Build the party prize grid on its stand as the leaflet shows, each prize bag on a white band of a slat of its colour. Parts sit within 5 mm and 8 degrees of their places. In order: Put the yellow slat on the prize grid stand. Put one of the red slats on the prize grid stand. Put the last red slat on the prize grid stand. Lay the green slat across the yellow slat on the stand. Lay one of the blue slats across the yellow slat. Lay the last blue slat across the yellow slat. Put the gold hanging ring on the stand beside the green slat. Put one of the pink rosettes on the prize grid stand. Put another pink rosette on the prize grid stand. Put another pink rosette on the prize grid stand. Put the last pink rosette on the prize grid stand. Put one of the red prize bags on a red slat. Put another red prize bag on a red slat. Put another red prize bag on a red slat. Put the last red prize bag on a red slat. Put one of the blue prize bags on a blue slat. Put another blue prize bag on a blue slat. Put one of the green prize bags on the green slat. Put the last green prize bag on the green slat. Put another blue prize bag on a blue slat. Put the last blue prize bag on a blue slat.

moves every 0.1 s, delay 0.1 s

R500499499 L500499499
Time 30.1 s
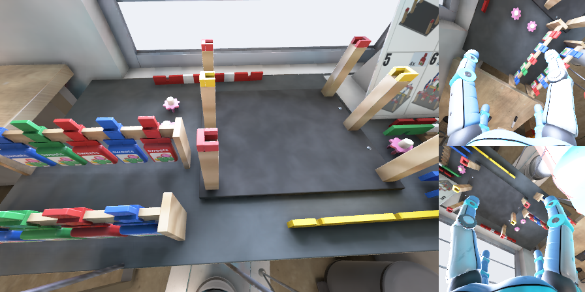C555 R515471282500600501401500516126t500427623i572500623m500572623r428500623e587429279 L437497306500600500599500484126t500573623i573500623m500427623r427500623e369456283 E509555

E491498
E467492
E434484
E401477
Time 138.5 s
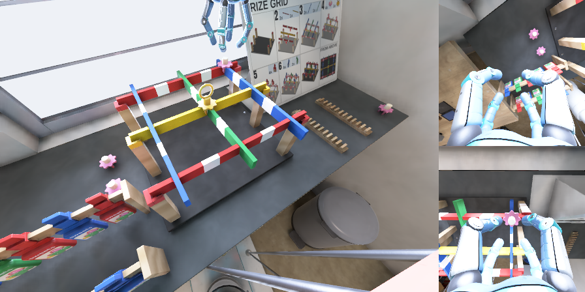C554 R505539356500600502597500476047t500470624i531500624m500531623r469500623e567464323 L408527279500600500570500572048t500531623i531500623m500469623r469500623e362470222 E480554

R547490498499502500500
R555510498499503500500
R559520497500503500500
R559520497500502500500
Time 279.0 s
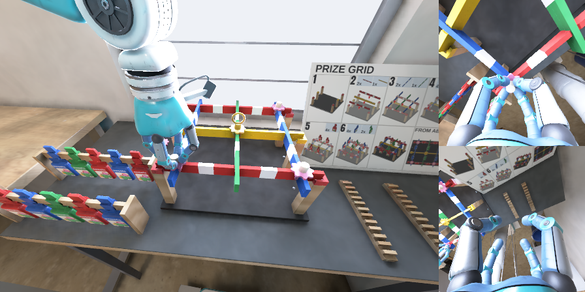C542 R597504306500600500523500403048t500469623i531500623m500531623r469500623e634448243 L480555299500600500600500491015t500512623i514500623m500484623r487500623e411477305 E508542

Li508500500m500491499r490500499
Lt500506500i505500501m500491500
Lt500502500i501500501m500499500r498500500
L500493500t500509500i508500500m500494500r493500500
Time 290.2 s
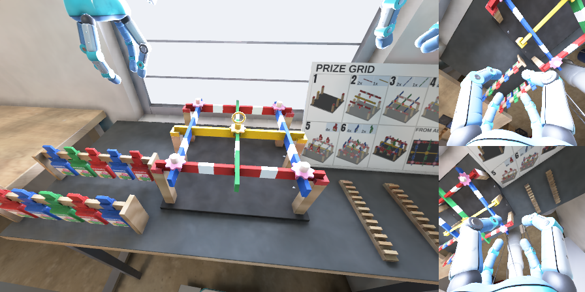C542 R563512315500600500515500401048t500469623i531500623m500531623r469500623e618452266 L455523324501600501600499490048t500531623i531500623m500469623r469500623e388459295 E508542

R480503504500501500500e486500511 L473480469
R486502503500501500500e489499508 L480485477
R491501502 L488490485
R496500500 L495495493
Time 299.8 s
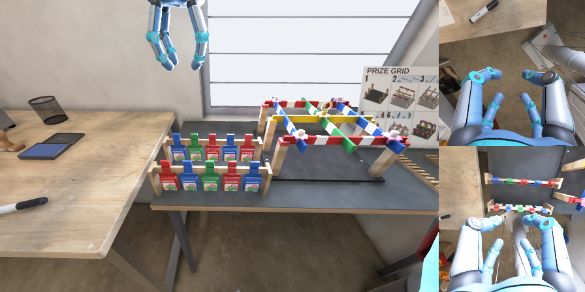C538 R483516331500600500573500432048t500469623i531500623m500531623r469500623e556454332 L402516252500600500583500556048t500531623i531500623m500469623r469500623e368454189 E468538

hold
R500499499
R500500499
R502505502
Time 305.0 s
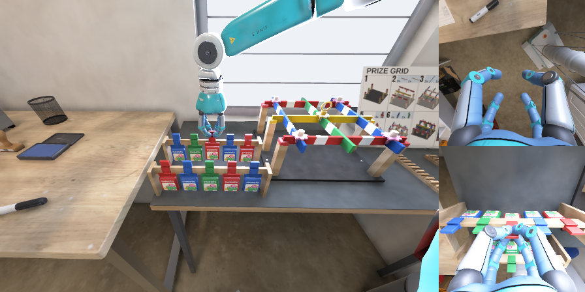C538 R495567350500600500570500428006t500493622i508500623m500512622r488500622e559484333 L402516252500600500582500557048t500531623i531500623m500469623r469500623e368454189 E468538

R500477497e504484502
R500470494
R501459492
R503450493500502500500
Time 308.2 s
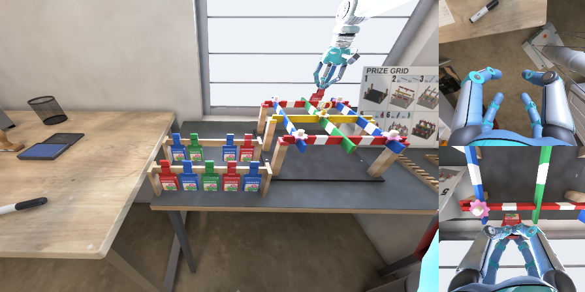C538 R599549400501600504431498573006t500493622i508500623m500512622r488500622e595476327 L402516252500600500582500557048t500531623i531500623m500469623r469500623e368454189 E468538

hold
R501499498
R501500496
R502501494
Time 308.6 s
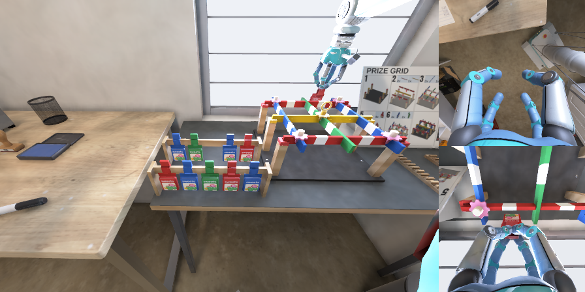C538 R599549399502600504431498573006t500493622i508500623m500512622r488500622e596476327 L402516252500600500582500557048t500531623i531500623m500469623r469500623e368454189 E468538

R502501494499500500500
R501501494
R501501494
R502501494
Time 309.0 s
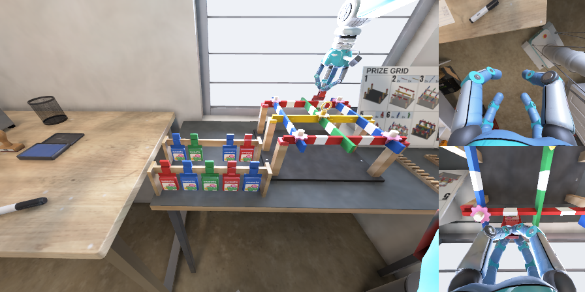C538 R600550397502600503431499573006t500493622i508500623m500512622r488500622e598475326 L402516252500600500582500557048t500531623i531500623m500469623r469500623e368454189 E468538

R501502494500499500500
R501502494
R501501495499500500500
R501501495
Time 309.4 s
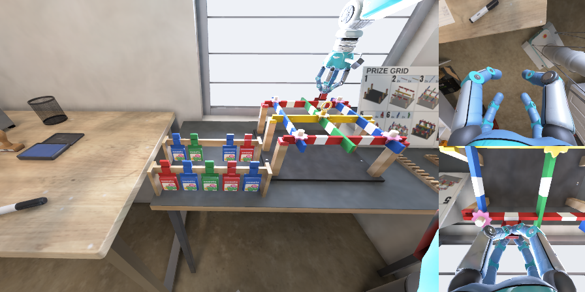C538 R600551395502600503431499572006t500493622i508500623m500512622r488500622e601474325 L402516252500600500582500557048t500531623i531500623m500469623r469500623e368454189 E468538

R501501494
R501502494
R501502496
R501504498500499500500
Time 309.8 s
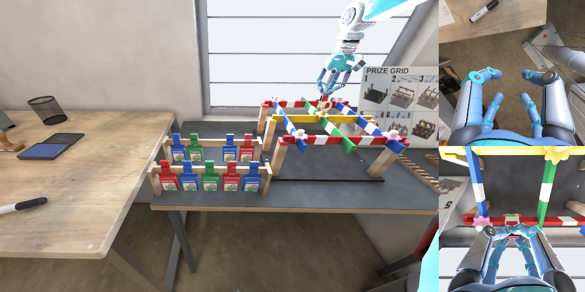C538 R601553393502600502431500572006t500493622i508500623m500512622r488500622e603473324 L402516252500600500582500557048t500531623i531500623m500469623r469500623e368454189 E468538

R501504499
R500505500
R500504500
R500504500
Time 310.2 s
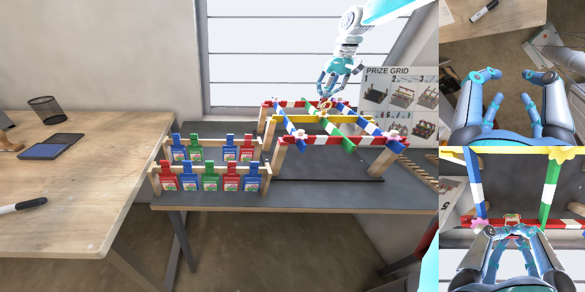C538 R601555393502600502430500571006t500493622i508500622m500512622r488500622e603474324 L402516252500600500582500557048t500531623i531500623m500469623r469500623e368454189 E468538

R501504500
R501505500
R500504500
R500503499
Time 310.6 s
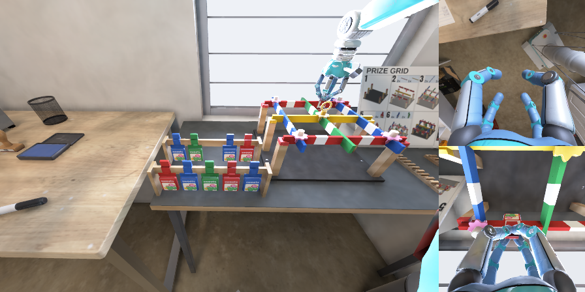C538 R601557393502600502430500572006t500493622i508500622m500512622r488500622e602476324 L402516252500600500582500557048t500531623i531500623m500469623r469500623e368454189 E468538

R500502499i479499485m500481488r519499489
R500499500
hold
hold
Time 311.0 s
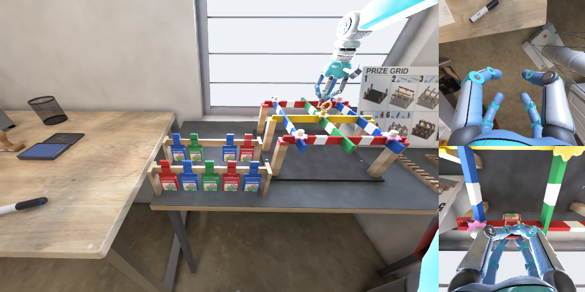C538 R601557393502600502430500572006t500493622i508500622m500512622r488500622e601477324 L402516252500600500582500557048t500531623i531500623m500469623r469500623e368454189 E468538

hold
hold
hold
hold
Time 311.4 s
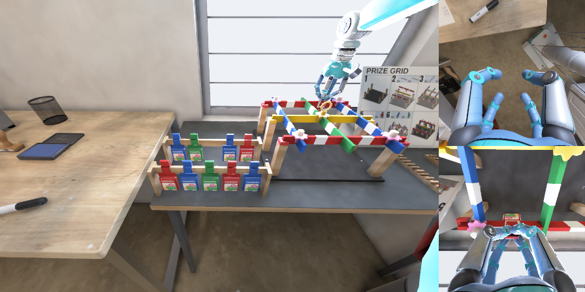C538 R601557393502600502430500572006t500493622i508500622m500512622r488500622e601477324 L402516252500600500582500557048t500531623i531500623m500469623r469500623e368454189 E468538

R500500499500501499500
R499501499501501498500
R499502499
hold
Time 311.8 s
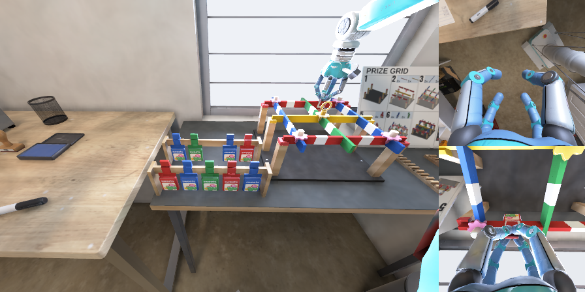C538 R601557393504600503431500572006t500493622i508500622m500512622r488500622e602476324 L402516252500600500582500557048t500531623i531500623m500469623r469500623e368454189 E468538

hold
hold
R499502499t500510494i485499490m500486492r514499492
Rt500503498i495500497m500496498r504500498
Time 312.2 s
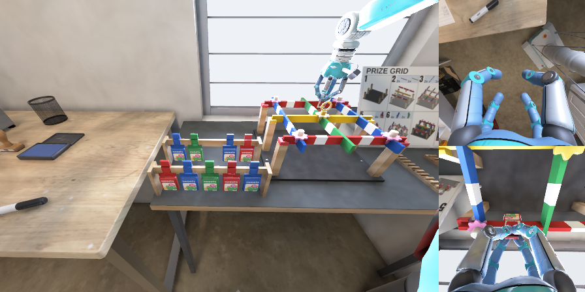C538 R601557393504600503431500572006t500493622i508500622m500512622r488500622e602476324 L402516252500600500582500557048t500531623i531500623m500469623r469500623e368454189 E468538

Rt500499500i501500500m500501500r499500500
Rt500498500i502500500m500502500r498500500
Rt500497500i503500500m500503500r497500500
Rt500495500i505500500m500504500r496500500
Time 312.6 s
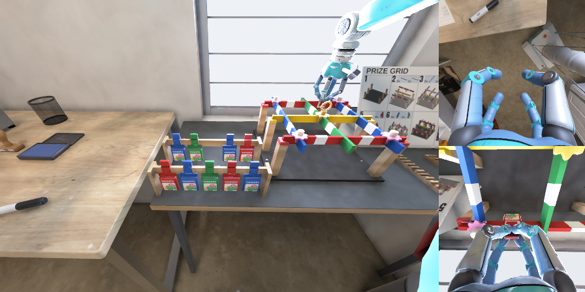C538 R600558393504600503431500572011t500490622i509500622m500514622r485500622e602476324 L402516252500600500582500557048t500531623i531500623m500469623r469500623e368454189 E468538

Rt500487501i514500501m500511501r490500501
Rt500486501i516500501m500511501r490500501
Rt500492501i517500502m500506501r495500501
Rt500498500i509500501m500499500r501500500
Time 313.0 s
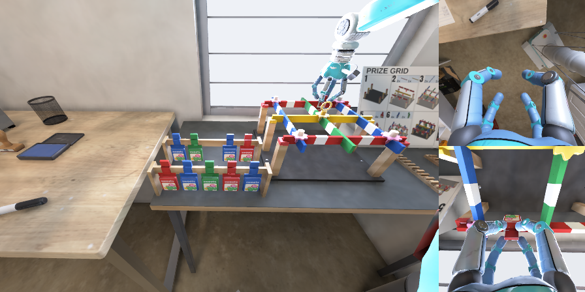C538 R600558393504600503431501572033t500478623i520500622m500524623r477500623e602476324 L402516252500600500582500557048t500531623i531500623m500469623r469500623e368454189 E468538

R501498500500501500500t500501500i500500501m500497500r502500500
Ri496500500
R500497499t500495500i502500500m500505500r495500500
R500490499t500491500i507500500m500509500r491500500
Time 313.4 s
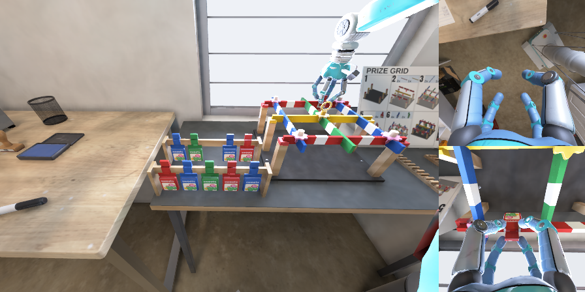C538 R600558393504600503431501573031t500478623i524500623m500522623r478500623e601476324 L402516252500600500582500557048t500531623i531500623m500469623r469500623e368454189 E468538

R501480499
R500468499t500496500
R499459498500498500500
R492456492499491500500
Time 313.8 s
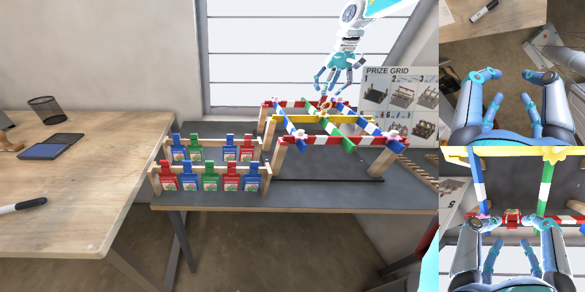C538 R600548393504600503431500573048t500469623i531500623m500531623r470500623e604471323 L402516252500600500582500557048t500531623i531500623m500469623r469500623e368454189 E468538

R483460484499482500500
R470480474499470500500
R461501466499461499500
R456512462498456499500
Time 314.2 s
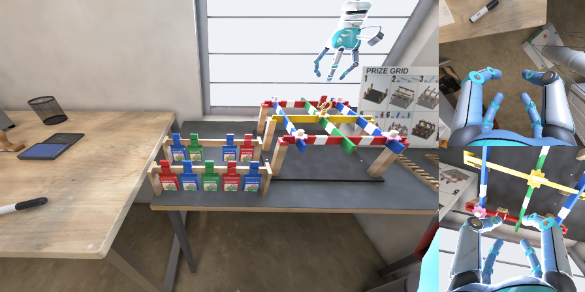C538 R590537385503600503411502545049t500469623i531500623m500531623r469500623e610461318 L402516252500600500582500557048t500531623i531500623m500469623r469500623e368454189 E468538

R455514461498455500500
R456513461498455500500
R456512462498456500500
R456513462498456500500e493503506
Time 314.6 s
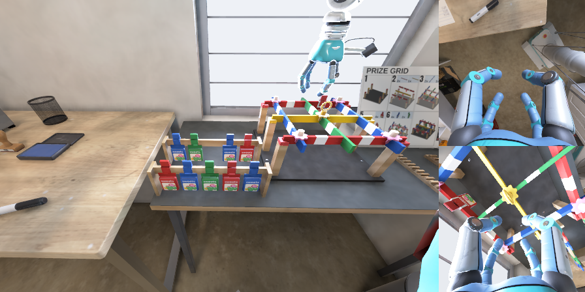C538 R571543369503600502402504479049t500469623i531500623m500531623r469500623e612460316 L402516252500600500582500557048t500531623i531500623m500469623r469500623e368454189 E468538

R456513462499456500500e489504509
R456512462499455500500e486506511
R457513462499455500500e483510513
R457513462499456501500e480511514
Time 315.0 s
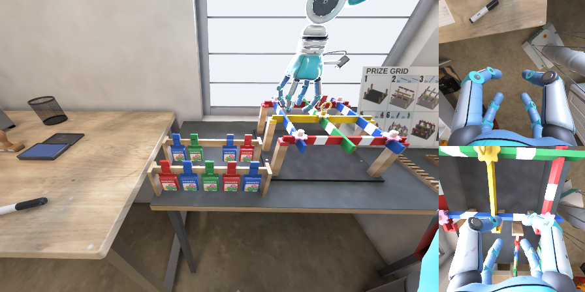C538 R551549353503600502437503422049t500469623i531500623m500531623r469500623e608462320 L402516252500600500582500557048t500531623i531500623m500469623r469500623e368454189 E468538

R456512462498456501500e474512516
R456512463499456500500
R457512463499456500500
R458512463499457501500
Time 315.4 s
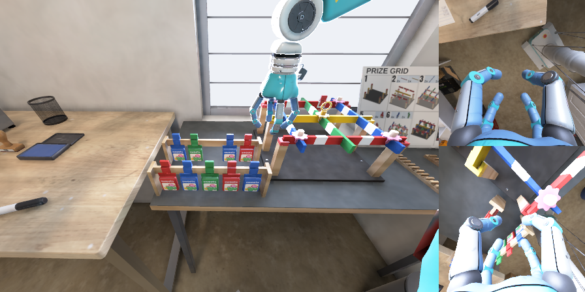C538 R532555337502600501499501400049t500469623i531500623m500531623r469500623e597467327 L402516252500600500582500557048t500531623i531500623m500469623r469500623e368454189 E468538

R460512465499458501500
R465510470499464501500e463512510
R472507475500471501500e469507507
R480505482500479501500
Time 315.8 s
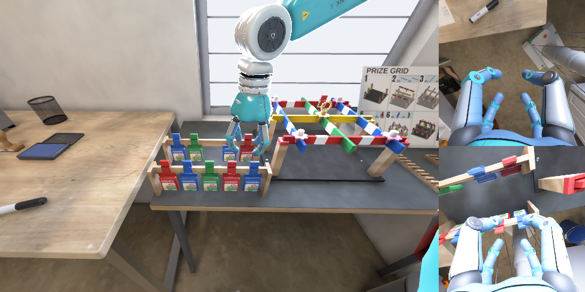C538 R515560323501600500554500416049t500469623i531500623m500531623r469500623e581474332 L402516252500600500582500557048t500531623i531500623m500469623r469500623e368454189 E468538

R487503488500487501500
R494501494500493500500
R498499498
hold
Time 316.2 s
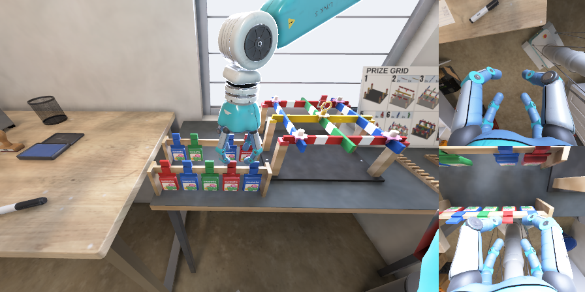C538 R510561319501600501569500428049t500469623i531500623m500531623r469500623e573476334 L402516252500600500582500557048t500531623i531500623m500469623r469500623e368454189 E468538

hold
R500499499
hold
hold
